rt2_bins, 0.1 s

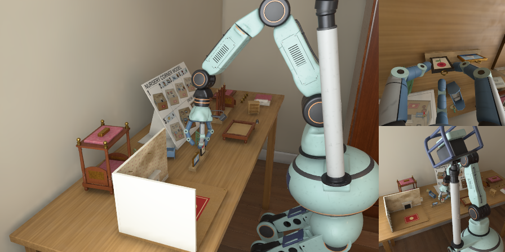R 383 108 56, 0 23 -97, 50 84 20, 42, tips 0 -32 146, 26 17 146, -21 12 145. Base. Camera -43 1257 666, 34 -85 -40, -93 -37 -2

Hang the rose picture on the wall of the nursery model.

0 128 130 139 128 128 128 206 128 128 128 128 128 128 128 128 128 128 128 128
